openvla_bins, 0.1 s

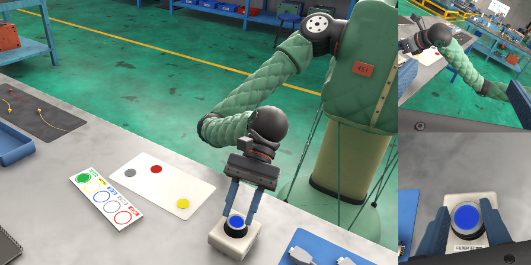R 81 173 672, -35 91 -22, -90 -27 34, 38. L 498 -45 654, -95 -15 29, 31 -68 67, 110. Camera 588, 4 -83 -55

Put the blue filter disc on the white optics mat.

128 128 129 128 128 128 87 128 128 128 128 128 128 255
